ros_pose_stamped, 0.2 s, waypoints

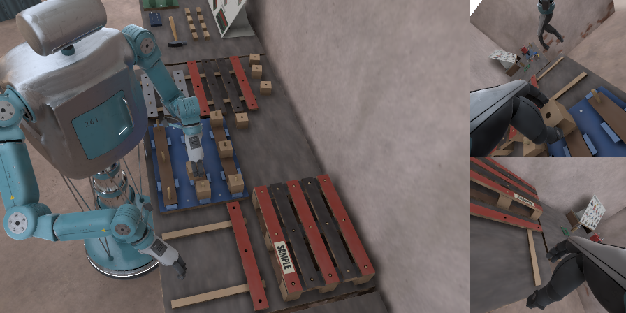R 581 -160 149, 0 0 -100, 98 20 0, 82, tips 15 -2 125, 21 95 126, 4 95 126. L 390 146 162, 0 1 -100, -87 50 0, 45, tips 15 -15 124, 21 -74 125, 4 -74 126. Base. Camera 988 -410 1245, -38 50 -78, 76 65 5
right_pose: {position: {x: 0.5806, y: -0.1598, z: 0.1489}, orientation: {x: -0.634, y: -0.774, z: 0.000, w: 0.000}}
right_gripper: {position: 0.0820}
right_thumb: {thumb_x: 0.0146, thumb_y: -0.0022, thumb_z: 0.1247}
right_index: {index_x: 0.0210, index_y: 0.0948, index_z: 0.1257}
right_middle: {middle_x: 0.0035, middle_y: 0.0948, middle_z: 0.1255}
left_pose: {position: {x: 0.3897, y: 0.1457, z: 0.1621}, orientation: {x: -0.499, y: 0.866, z: 0.001, w: 0.003}}
left_gripper: {position: 0.0447}
left_thumb: {thumb_x: 0.0148, thumb_y: -0.0147, thumb_z: 0.1243}
left_index: {index_x: 0.0208, index_y: -0.0743, index_z: 0.1253}
left_middle: {middle_x: 0.0044, middle_y: -0.0745, middle_z: 0.1257}
base: {forward: 0.0000, left: 0.0000, turn_left: 0.000}

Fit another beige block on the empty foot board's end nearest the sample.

right_pose: {position: {x: 0.5807, y: -0.1597, z: 0.1491}, orientation: {x: -0.634, y: -0.774, z: -0.001, w: 0.000}}
right_gripper: {position: 0.0823}
right_thumb: {thumb_x: 0.0147, thumb_y: -0.0021, thumb_z: 0.1247}
right_index: {index_x: 0.0210, index_y: 0.0950, index_z: 0.1256}
right_middle: {middle_x: 0.0036, middle_y: 0.0951, middle_z: 0.1255}
left_pose: {position: {x: 0.3716, y: 0.0919, z: 0.1642}, orientation: {x: -0.476, y: 0.879, z: -0.002, w: 0.001}}
left_gripper: {position: 0.0294}
left_thumb: {thumb_x: 0.0153, thumb_y: -0.0329, thumb_z: 0.1214}
left_index: {index_x: 0.0204, index_y: -0.0633, index_z: 0.1232}
left_middle: {middle_x: 0.0046, middle_y: -0.0674, middle_z: 0.1237}
base: {forward: -0.0002, left: 0.0000, turn_left: 0.000}
